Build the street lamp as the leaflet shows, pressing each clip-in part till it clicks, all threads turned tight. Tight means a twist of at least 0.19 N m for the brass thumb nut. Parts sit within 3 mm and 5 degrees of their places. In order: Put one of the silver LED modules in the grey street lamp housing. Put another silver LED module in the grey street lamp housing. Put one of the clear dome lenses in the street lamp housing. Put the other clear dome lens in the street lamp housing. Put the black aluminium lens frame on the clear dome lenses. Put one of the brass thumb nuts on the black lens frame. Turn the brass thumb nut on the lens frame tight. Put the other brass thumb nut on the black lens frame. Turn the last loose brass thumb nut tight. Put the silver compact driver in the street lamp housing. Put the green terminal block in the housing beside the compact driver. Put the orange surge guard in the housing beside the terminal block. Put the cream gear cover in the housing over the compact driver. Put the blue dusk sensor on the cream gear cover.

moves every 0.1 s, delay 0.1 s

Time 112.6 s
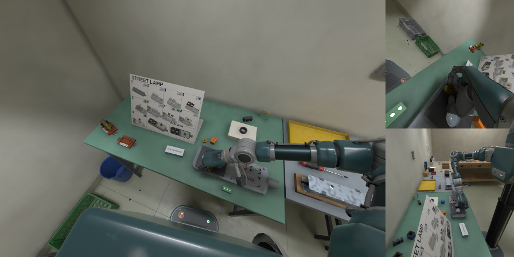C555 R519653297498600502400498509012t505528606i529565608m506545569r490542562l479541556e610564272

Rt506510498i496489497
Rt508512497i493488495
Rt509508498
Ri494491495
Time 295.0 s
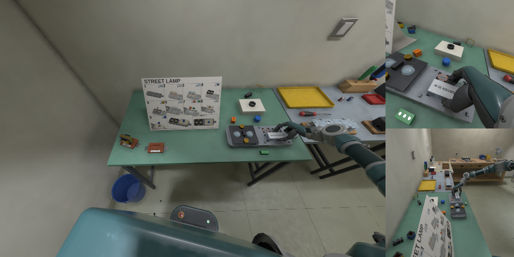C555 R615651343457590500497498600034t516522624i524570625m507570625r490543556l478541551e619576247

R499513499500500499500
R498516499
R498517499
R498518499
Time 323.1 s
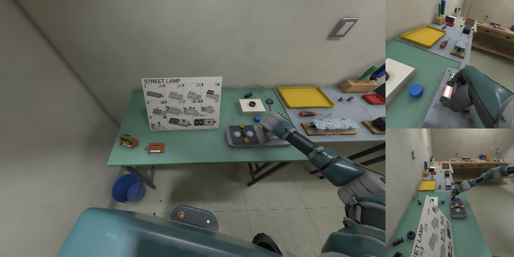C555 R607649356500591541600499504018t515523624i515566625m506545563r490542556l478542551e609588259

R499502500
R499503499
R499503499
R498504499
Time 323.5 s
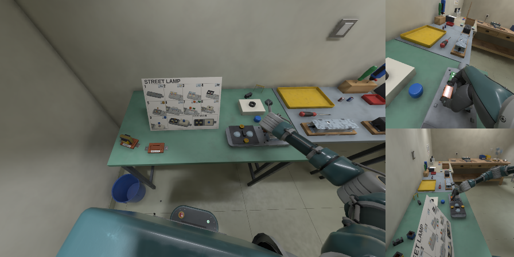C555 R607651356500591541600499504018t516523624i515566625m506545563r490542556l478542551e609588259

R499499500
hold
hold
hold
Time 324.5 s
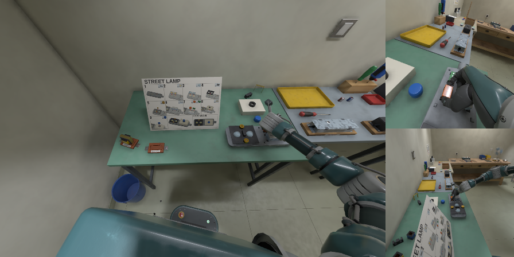C555 R607651356500591541600499503017t516524624i517566625m506545563r490542556l478542551e609588259

R499511499499500500500l500500499
R499514499
R499517499
R499519499i507460480
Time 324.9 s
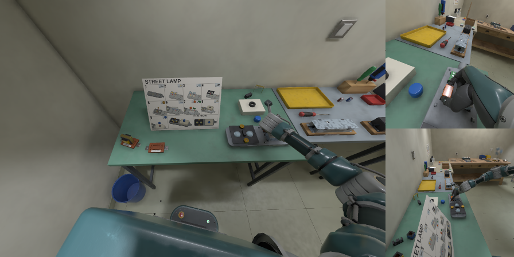C555 R608651357500591542600498504016t517525624i516567625m506545563r490543556l478542551e610589260

R499520500
R499521500
R499522499
R499521500
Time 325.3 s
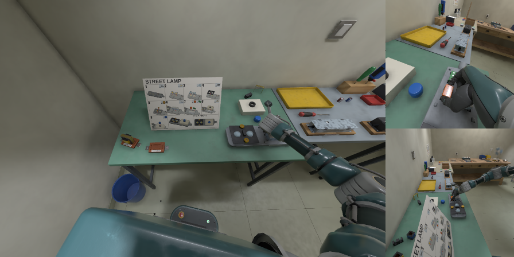C555 R608652358500590543600498504016t517525624i516566625m506545563r490543556l478542551e610589261

hold
hold
R499503502
R499504501t501531489i504469487
R499503501t500511498i501489497
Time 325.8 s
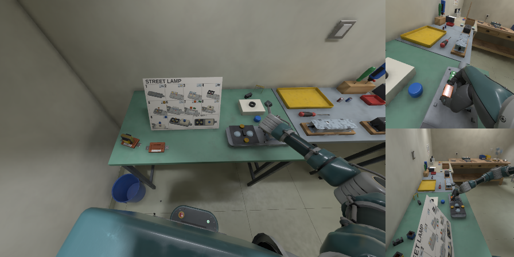C555 R608652357500591542600498504017t517524624i516566625m506545563r490543556l478542551e610589261

R498501499t501500500i500501500
R498501501t500499500i498502500
Ri500502500
Rt500499500i500502500
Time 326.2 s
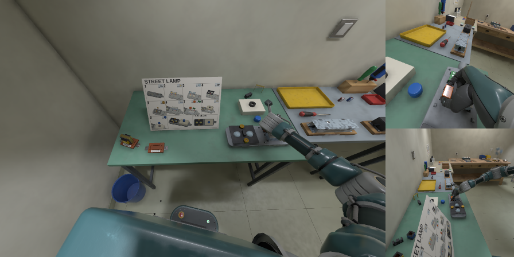C555 R607652356500591541600499504020t517521624i516568625m506545563r490543556l478542551e609589259

Rt500496500i500505500m500500502r500499501l500499501
Rt499495500i500507500m500499506r500500503
Rt499497500r500498506l501498505
R499499499t499499500m500500506r500499504l501499504
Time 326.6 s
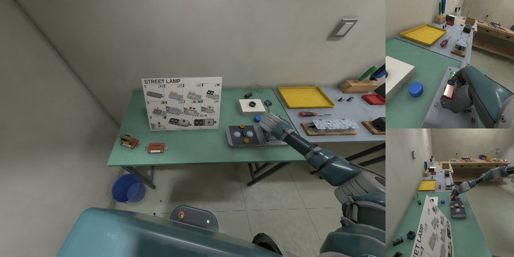C555 R607652356500591541600499504026t517518624i516573625m506544565r490542557l478541551e609589259

R499494501t499496500i500505500m500500506r500497504l501499506
R498486504t499494500i499507500r500498503
R497479514502497500500t499494500r500499503l501499504
R495477527506492500500m500500501l500500502
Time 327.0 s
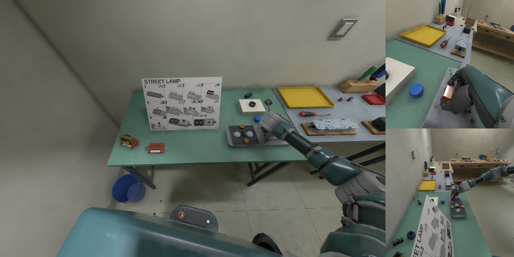C555 R607650357500591540600499504033t516514624i516579625m506544573r490540563l479539557e609589259

R494480540509488501500r500500502e495496513
R494486547510486502500r500500502e492497517
R494491551511485502500e489498519
R493495551511484503500
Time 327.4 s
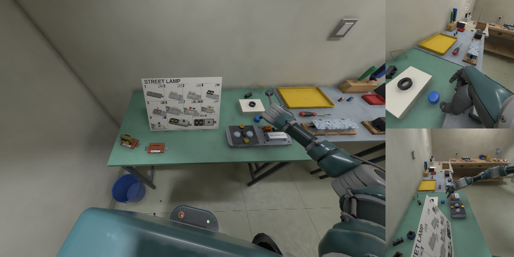C555 R605642371492587549598499517038t515511624i515582625m506544574r490540566l478539559e607587264

R493498548511485503500
R494501541509488503500
R494504532507491502500
R495506522504495501500
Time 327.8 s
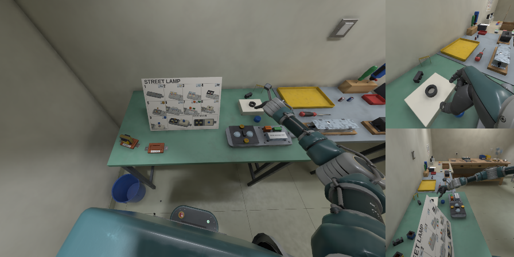C555 R602642391478579557593500537038t515511624i515583625m506544574r490540566l478539560e601588273

R496505512
R498502504
hold
hold
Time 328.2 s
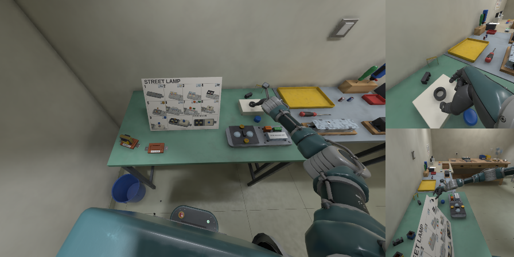C555 R601643397474577558591500541038t515511624i515583625m506544574r490540566l478539560e596589277

hold
hold
R496506504
R494512509
R492516513500500501500
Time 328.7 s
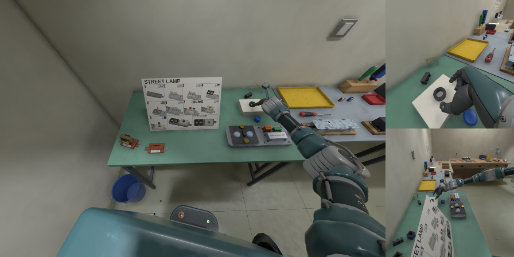C555 R601644398474577559591500541038t515511624i515583625m506544574r490540566l478539560e595589278

R493516513
R494514510501500500500
R495510507
R497505503
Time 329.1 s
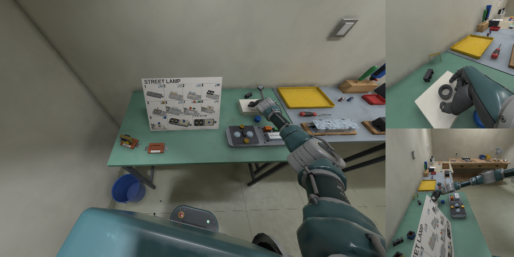C555 R598651403473577559591500541038t515511624i515583625m506544574r490540566l478539560e587591284

R498501500500500500500
hold
Rt500503500i500497500
Rt500506500i500495500
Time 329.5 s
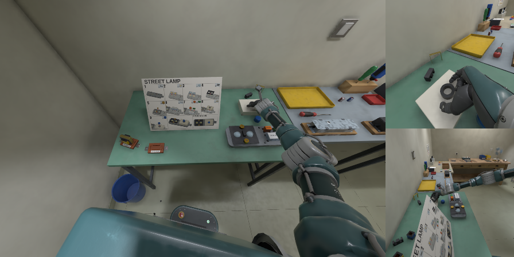C555 R598652405473576559591500541038t515511624i515582625m506544574r490540566l478539560e584592286

Ri500495500
Rt500504500i500495500
Rt500503500i500495500
Rt500503500i500495500
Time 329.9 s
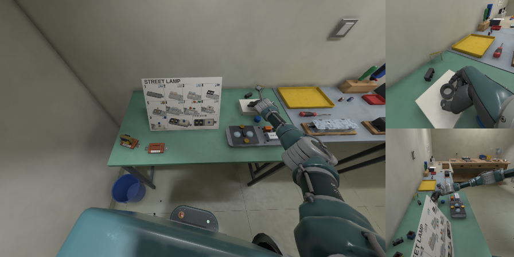C555 R598652405473576559591500541029t515516624i515576625m506544574r490540566l478539560e584592286

Rt500504500i500495500
Rt500504500i500501500
Rt500504500i500502500
Rt499500500i500499500
Rt500507499i501490499m500500499r500501498l501500499
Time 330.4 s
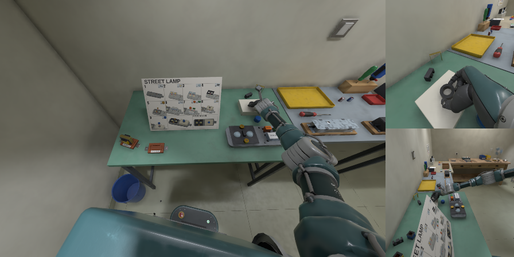C555 R598652405473576559591500541024t515520624i515575625m506544574r490540566l478539560e584592286

Rt501514497i502482496m500500497r500500497l501500497
Rt501517496i502481495
Rt501515497i502485497m500500497r500500497
Rt500509499i501491499m500500497r500500497l500500498
Rm500500497l501500498
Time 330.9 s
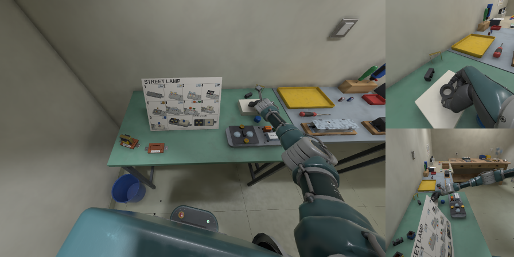C555 R598652405473576559591500541021t516521624i515571625m507544571r491540563l479539557e584592286

Rm500500497r500500497l501501498
Rm500500497r500500497l500501498
hold
Rm500500497r499501497l500500498
R499499498
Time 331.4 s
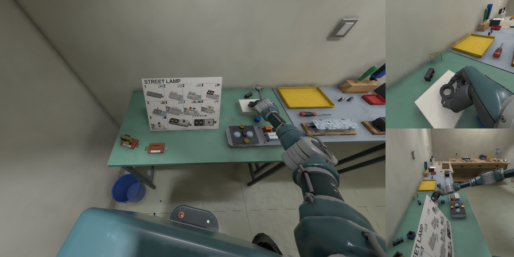C555 R598652405473576559591500541022t515521624i515571626m507544565r490540558l479540553e584592286

Rm500501498l500501498
hold
hold
Rm500501499r500502499l500501499
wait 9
R499489496
R500478493e517491492
R504466484t501512498i501489498r500501500e531487482
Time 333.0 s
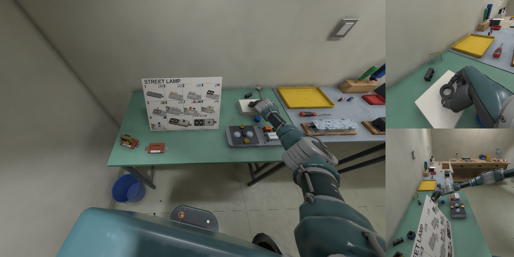C555 R598652404473576559591500541023t515521624i515571626m507546563r490542556l478542551e585591285

R506462473
R510464461t502514497i502486497
R512469454t502516496i502484496
R514476450t502518496i502482495
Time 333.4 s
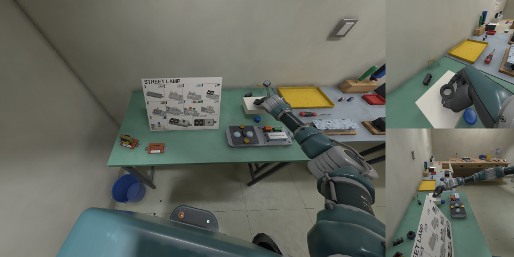C555 R601638395474576559591500541022t515521624i515571626m507546563r490543556l478542551e600587274

R514480448t502520495i503479494e533486455
R515486447t502522494i503477493e530483453
R515490445499499499500e526482452
R515496445e522481451
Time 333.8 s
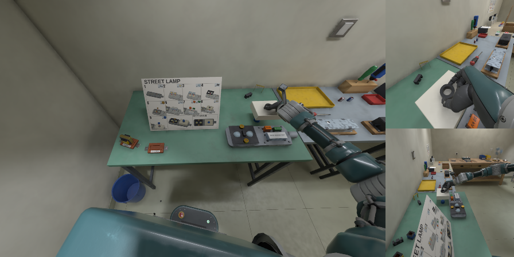C555 R607630375474576559591500540022t515522624i515571625m507546563r490543556l478542551e614581256

R515499447
R513505453
R510509461
R506513474
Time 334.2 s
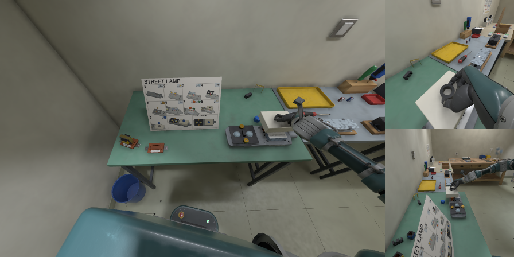C555 R613630355474577558591500541022t515522624i514571625m507546563r490543556l478542551e621574238

R503513486
R500509495
hold
R499499499
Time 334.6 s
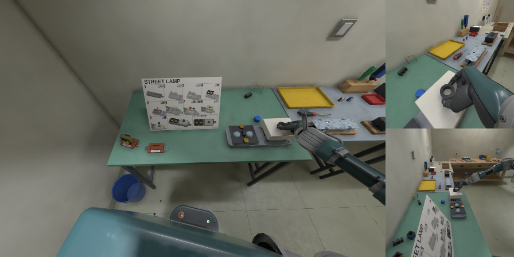C555 R615635348474577558591500541022t515522624i514571625m507546563r490543556l478542551e622573232

hold
hold
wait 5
R498499500
hold
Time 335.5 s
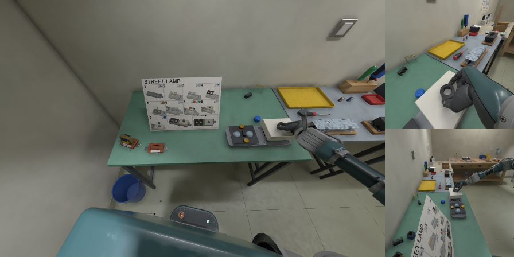C555 R615635348474577558591500541022t515522624i514571625m507546563r490543556l478542551e622573232

hold
hold
R499499499
R499501499
R499504499501500500500
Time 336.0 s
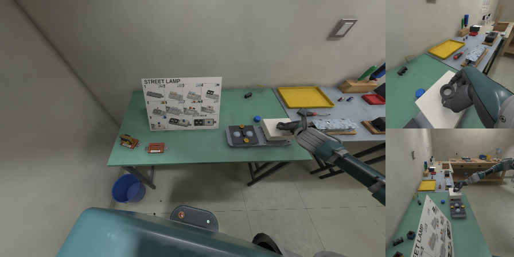C555 R615635348474577558591500541022t515522624i514571625m507546563r490543556l478542551e622573232

R499505499
R499505498501500500500
R498505498501500500500
R498506498501500500500
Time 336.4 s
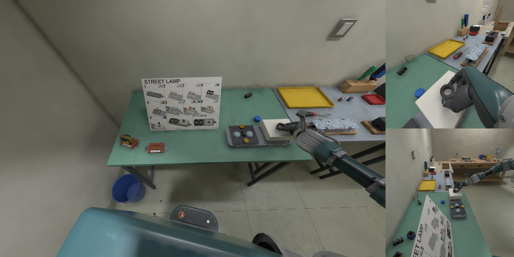C555 R615637348474577559591500541022t515522624i514571625m507546563r490543556l478542551e622574232

R499505499501500500500
R499505499
R499505499
R498506499501500500500
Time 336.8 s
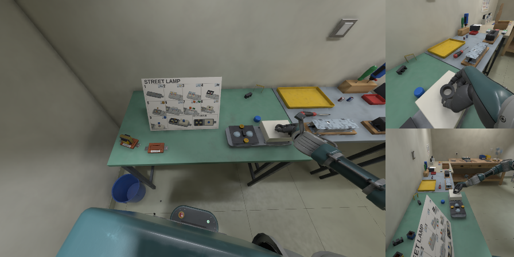C555 R615640348474576560591499541022t515522624i514571625m507546563r490543556l478542551e621576232

R499505500
R499503500
R499502499
R499502499
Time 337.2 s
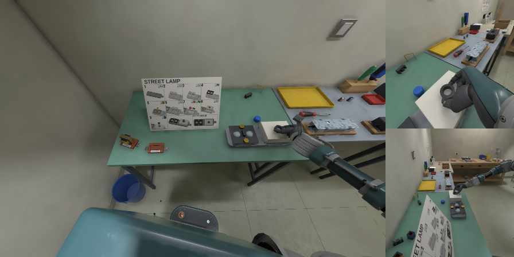C555 R615642348473575560591499541022t515522624i514571625m507546563r490543556l478542551e621577233

R499503499
R499502499
R499503499
R499502499
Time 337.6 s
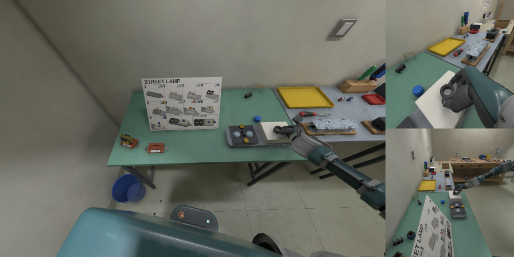C555 R615644348473575560591499541022t515522624i514571625m507546563r490543556l478542551e621578233

R499502499
R498502499
R498502499
Rt500522494i504478493
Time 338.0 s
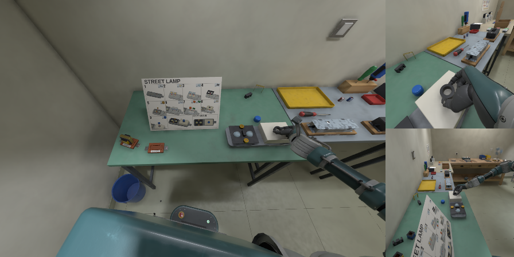C555 R615645348473575560591499541022t515522624i514571625m507546563r490543556l478542551e620579233

R499502499
hold
R499499499
hold
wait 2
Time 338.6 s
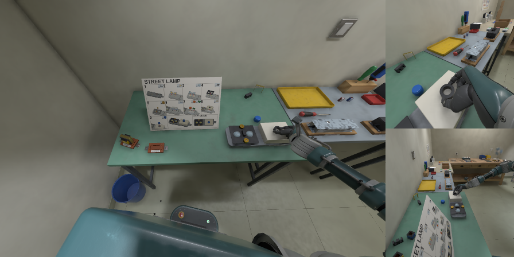C555 R615645348473575560591500541022t516522624i515571625m507546563r490543556l478542551e620579233

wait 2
Rt500525493i503475492
R498502499t501527492i504473491
R498505499
R499508499t501527492
R499511500
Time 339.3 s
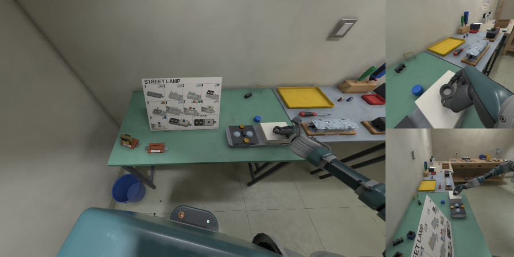C555 R615645348473575561591499541021t517522624i516571625m507546563r490543556l478542551e621579233

R498513500t499527492
R498516500
R499518500t500527492i503472491
R499519500
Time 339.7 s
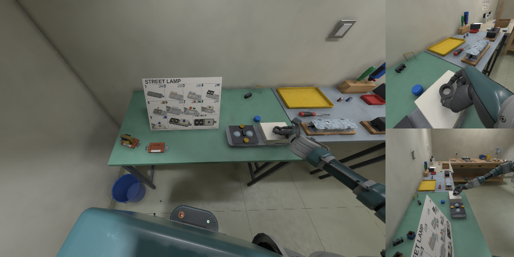C555 R616646349473574561591499541021t518522624i517571625m507546563r490543556l478542551e621580234

R498521500
R497521501
R497521501
hold
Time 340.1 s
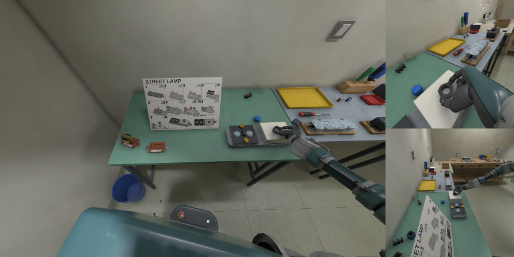C555 R617646349473574562591498542022t521522624i518570625m507546563r490543556l478542551e621581235

hold
R498503503
R497504503t498521495i500479494
R497503502t500507499i500493499
R496502500t502500500i501501500
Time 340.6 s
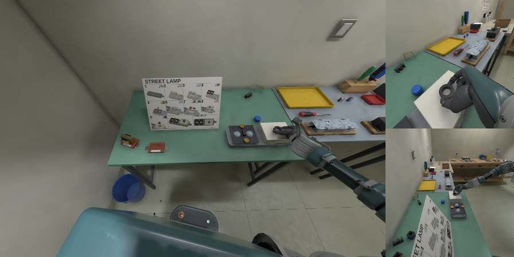C555 R616645348473575561591499541022t519520624i517569625m507546563r490543556l478542551e620580234

R496501501t502499500i501502500
R496500501i501502500
R498494499t501498500i501502500
R499487496t500495500i500506500m500499502r500499501l500499501
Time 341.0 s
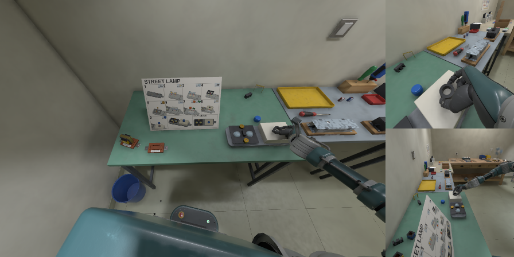C555 R615646348474575560591499541026t520519624i518573625m507546563r490543556l478542551e620579233

R501481493t497493500i498509500m500499505r500500503
R501482493t496495500i497507500m500500506r500499504l501498505
R501488495t496497500m500500506r500499503l501499503
Rm500500506r500498506l501499506
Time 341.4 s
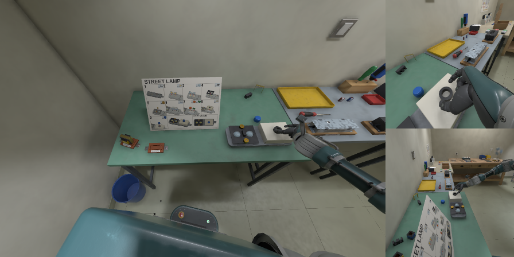C555 R616639346473575560591499541035t517513624i516581626m507545568r490542559l478540554e621576231

Rt498500500i499500500m500499505l500499504
Rr500499504l500499504
Rr500500502l500500502
Rt500499500i500502500m500500501
R499499499t500494501i502508501m499500512
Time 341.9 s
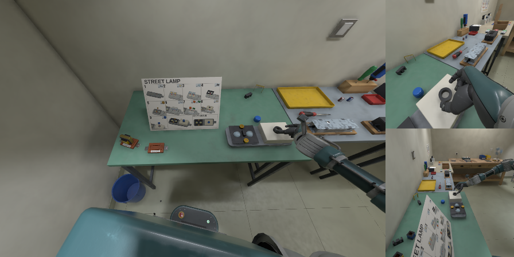C555 R616639346473575560591499541035t515512624i515581625m507544574r490541565l478539559e622575230

Rt500485501i505516501m498510533
Rt500480499i506521499m499539547
Rt500482498i507516498m501560538
Rm502547518
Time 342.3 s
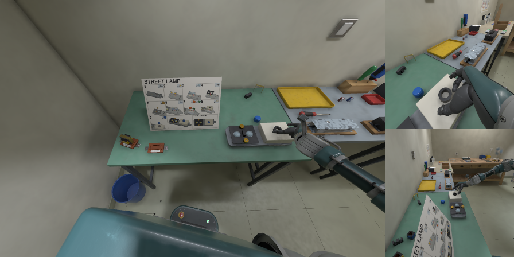C555 R616639346473575560591499541072t515496625i520601626m504564617r490541565l478539559e622575230

Rm501529503
hold
hold
R499491499t500505501i500498500m500499499
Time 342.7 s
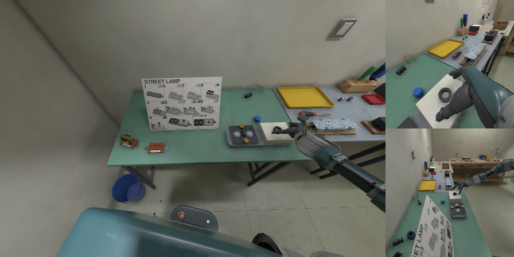C555 R616639346473575560591499541096t515488623i524605624m506605626r490541565l478539559e622575230

R498483501499499500500t500511501i500493501m500492500
R494479514496497498500t500515501i500488501m500488500
R489485529491494496500t500513500m500488500
R484496542488491494500t500512500m500488500e491510546
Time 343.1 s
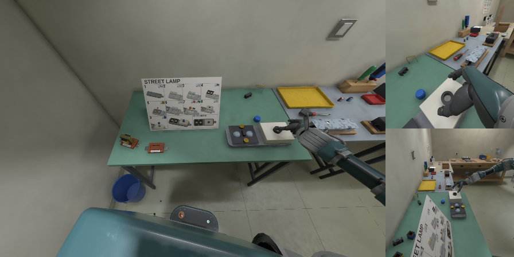C555 R615633349473578557590499544080t515501624i524594627m506596625r490541565l478539559e622574231

R482507545487490493500t500506500i500494499m500488500e487511552
R481516543487490492500t500505500i500491499m500495500
R483521539488490492500t500503500i500491500m500495500
R485523531490491493500t500509499i500501500
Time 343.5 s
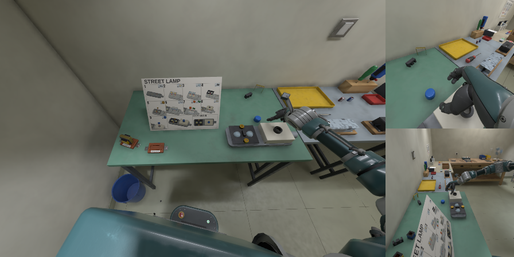C555 R608637366474589538583500556061t515510624i524585625m506585625r490541565l478539559e617578250

R488523523492493494500t500501500i500498500
R491520514495496495500t500508499i500494499m500496499l500500499
R494515508498498497500t500497501i500497500m501500500l501500500
R497508502t500497500
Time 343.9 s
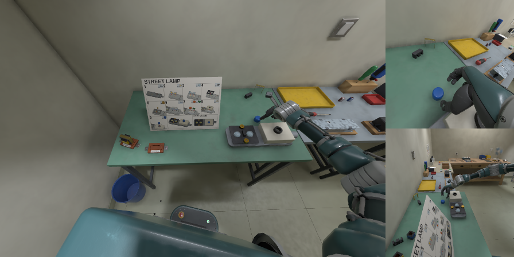C555 R605646374478594527578500563050t515516624i524581625m506581625r490541565l478539559e610582264

R499502499500500500500l500500501
Rm500501500
R499499499
hold
hold
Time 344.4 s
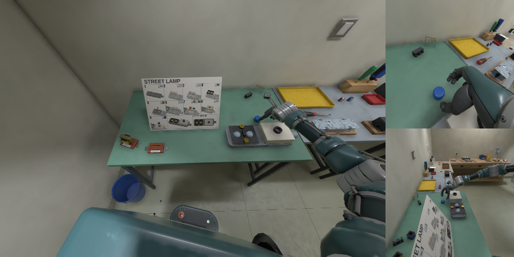C555 R604648374478594526578500563056t515511624i524582626m507583625r490541565l478539560e608583265

hold
R496506503
R494513506
R492519508
R493519508
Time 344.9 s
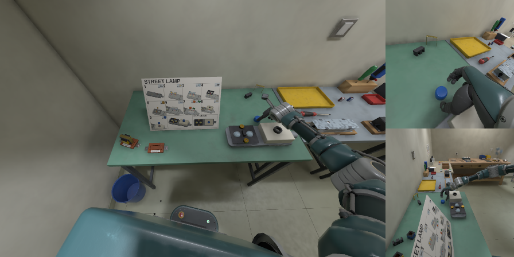C555 R603651376478594526578500563056t515511624i524582626m507583625r490541565l478539560e607584267

R493517505e489506511
R495513503
R497507501
hold
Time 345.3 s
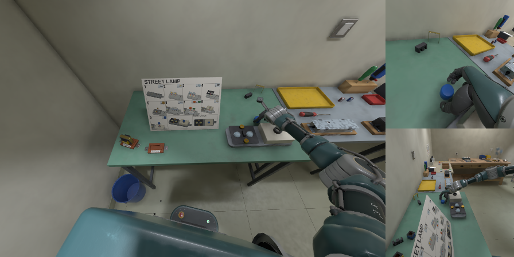C555 R602658379478594526578500563056t515511624i524582626m507583625r490541565l478539560e603587270

hold
Rt500503500i500498500m500497500
Rt500506500i500495500m500495500
Rm500495500
Rt500505500i500495500m500495500
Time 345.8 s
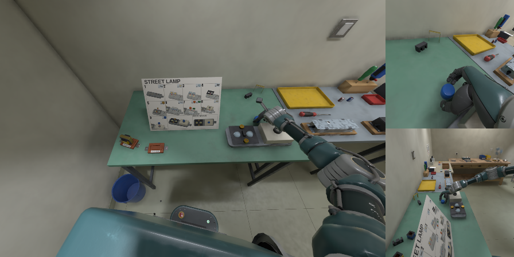C555 R601659379478594527578500563050t515515624i524579626m507579625r490541565l478539560e602588271

Rt500504500i500494500m500495500
Ri500494500m500495500
Rt500503500i500494500m500495500
Rt500503500i500494500m500495500
